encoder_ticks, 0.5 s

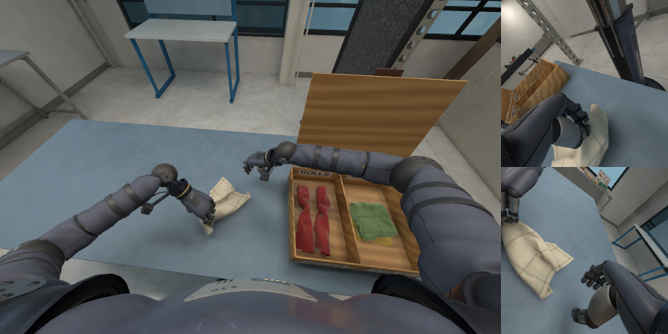R joints 64 32 -92 95 58 -41 15, 515 -19 116, 0 0 -100, 55 83 0, 48, tips 15 15 124, 21 78 125, 4 79 125, -12 79 121, -27 81 110. L joints 21 49 -45 110 85 -81 -79, 336 177 93, 0 0 -100, 49 87 0, 0, tips 16 -45 122, 21 -57 125, 4 -54 124, -12 -51 122, -28 -53 109. Torso joints 835. Base. Head 0 54. Camera 123 0 716, 58 0 -81, 0 -100 0
2779,2411,1005,3129,2704,1584,2213,48,15,15,124,21,78,125,4,79,125,-12,79,121,-27,81,110,2288,2603,1539,3295,3013,1132,1151,0,16,-45,122,21,-57,125,4,-54,124,-12,-51,122,-28,-53,109,835,0,0,2048,2048,2666

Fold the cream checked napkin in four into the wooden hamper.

2719,2293,1016,3037,2590,1581,2299,50,15,15,124,21,80,125,4,79,125,-12,81,121,-27,81,110,2266,2616,1540,3293,3012,1149,1132,0,16,-54,118,21,-49,122,4,-52,123,-12,-52,122,-28,-53,109,835,0,0,2048,2047,2666
